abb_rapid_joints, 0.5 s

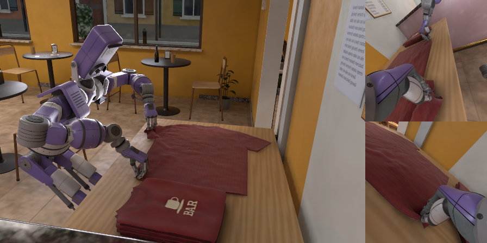R joints -30 101 50 133 49 -51 59, 466 -255 16, 2 0 -100, 99 17 2, 0, tips 14 38 125, 21 49 125, 3 50 125, -13 47 122. L joints 109 83 -79 139 88 -51 -5, 381 180 45, 0 0 -100, -51 86 0, 0, tips 15 -38 125, 22 -52 126, 4 -49 125, -12 -47 122. Torso joints 280. Base. Camera 831 -1323 698, -16 92 -36, 98 18 3
T_ROB_R: MoveAbsJ [-29.8,101.1,50.1,133.0,49.2,-51.1,59.4], vmax, fine, tool0;
T_ROB_R: g_MoveTo 0.0;
T_ROB_R: Set_thumb [13.5,38.0,125.0];
T_ROB_R: Set_index [21.3,49.1,125.3];
T_ROB_R: Set_middle [3.4,50.1,125.1];
T_ROB_R: Set_ring [-12.9,47.4,121.6];
T_ROB_L: MoveAbsJ [108.8,83.2,-79.1,138.8,87.9,-50.9,-5.3], vmax, fine, tool0;
T_ROB_L: g_MoveTo 0.0;
T_ROB_L: Set_thumb [15.0,-38.0,125.1];
T_ROB_L: Set_index [21.5,-52.4,126.3];
T_ROB_L: Set_middle [4.4,-49.4,124.9];
T_ROB_L: Set_ring [-12.4,-46.9,122.0];
Set_torso [280.3];
Set_base [0.0,0.0,0.0];

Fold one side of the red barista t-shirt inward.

T_ROB_R: MoveAbsJ [-30.3,101.3,53.1,131.8,53.7,-52.5,56.2], vmax, fine, tool0;
T_ROB_R: Set_thumb [19.5,74.6,106.5];
T_ROB_R: Set_index [18.3,28.1,115.3];
T_ROB_R: Set_middle [4.7,40.5,120.2];
T_ROB_R: Set_ring [-12.9,47.6,121.6];
T_ROB_L: MoveAbsJ [115.3,81.0,-79.4,135.4,93.9,-54.8,-7.1], vmax, fine, tool0;
T_ROB_L: g_MoveTo 0.6;
T_ROB_L: Set_thumb [19.6,-74.2,106.5];
T_ROB_L: Set_index [18.6,-28.5,115.3];
T_ROB_L: Set_middle [4.9,-40.6,119.2];
T_ROB_L: Set_ring [-12.4,-46.8,122.0];
Set_torso [283.5];
Set_base [0.0,0.1,0.0];
